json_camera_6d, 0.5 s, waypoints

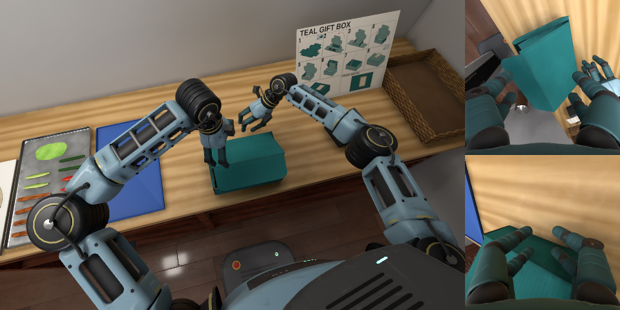R 57 -115 862, -47 47 75, 82 -7 56, 28, tips 19 -22 131, 19 22 131, -19 22 131, -19 -22 131. L -27 -22 628, 17 36 92, 17 -93 33, 85, tips 19 51 131, 19 -51 131, -19 -51 131, -19 50 131. Base. Camera 1681, -2 -42 -91
{"right": {"position": [0.057, -0.115, 0.862], "rotation": [-0.318, -0.877, 0.360, 0.825, -0.069, 0.561], "gripper": 0.028, "thumb": [0.019, -0.022, 0.131], "index": [0.019, 0.022, 0.131], "middle": [-0.019, 0.022, 0.131], "ring": [-0.019, -0.022, 0.131]}, "left": {"position": [-0.027, -0.022, 0.628], "rotation": [-0.971, -0.097, 0.220, 0.167, -0.930, 0.328], "gripper": 0.085, "thumb": [0.019, 0.051, 0.131], "index": [0.019, -0.051, 0.131], "middle": [-0.019, -0.051, 0.131], "ring": [-0.019, 0.050, 0.131]}, "base": [0.000, 0.000, 0.000]}

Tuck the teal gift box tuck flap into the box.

{"right": {"position": [0.046, -0.100, 0.888], "rotation": [-0.319, -0.879, 0.354, 0.826, -0.074, 0.559], "gripper": 0.028, "thumb": [0.019, -0.022, 0.131], "index": [0.019, 0.022, 0.131], "middle": [-0.019, 0.022, 0.131], "ring": [-0.019, -0.022, 0.131]}, "left": {"position": [0.031, -0.005, 0.667], "rotation": [-0.989, 0.145, 0.006, -0.120, -0.842, 0.526], "gripper": 0.085, "thumb": [0.019, 0.051, 0.131], "index": [0.019, -0.051, 0.131], "middle": [-0.019, -0.051, 0.131], "ring": [-0.019, 0.051, 0.131]}, "base": [0.000, 0.000, 0.000]}
